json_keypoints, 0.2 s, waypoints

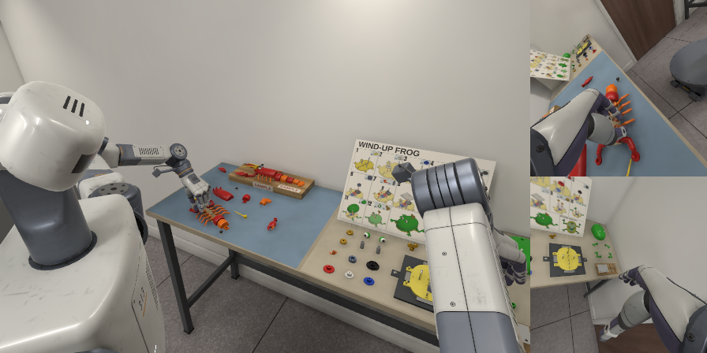R 633 -129 289, 0 0 -100, 100 0 0, 96, tips 15 -12 123, 21 106 124, 4 106 125, -13 107 122, -28 104 102. L 243 615 32, 1 -1 -100, -59 81 -1, 3, tips 15 -34 125, 15 -61 126, 7 -43 72, -9 -40 64, -21 -39 58. Base. Camera 228 -386 685, 24 85 -48, 96 -29 -3
{"right": {"points": [633.1, -128.6, 408.6, 575.1, -128.6, 288.6, 691.1, -128.6, 288.6], "thumb": [14.9, -12.0, 123.1], "index": [21.1, 105.6, 124.2], "middle": [3.9, 106.3, 125.3], "ring": [-12.5, 106.7, 121.6], "little": [-28.1, 104.4, 102.2]}, "left": {"points": [241.6, 615.9, 151.9, 235.6, 624.0, 31.8, 249.4, 605.0, 32.1], "thumb": [15.2, -33.7, 124.7], "index": [15.4, -60.9, 125.6], "middle": [6.6, -43.4, 72.4], "ring": [-9.4, -40.1, 64.3], "little": [-21.4, -39.3, 58.0]}, "base": [0.0, 0.0, 0.000]}

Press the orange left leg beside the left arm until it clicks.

{"right": {"points": [633.0, -128.7, 408.7, 575.0, -128.6, 288.7, 691.0, -128.7, 288.7]}, "left": {"points": [242.6, 617.8, 158.9, 236.0, 627.4, 38.8, 251.4, 606.9, 39.1], "thumb": [15.4, -31.9, 124.7], "index": [15.0, -61.7, 125.5], "middle": [6.6, -43.4, 74.4], "ring": [-10.4, -40.6, 65.8], "little": [-21.2, -39.3, 57.8]}, "base": [-0.3, -0.3, 0.000]}
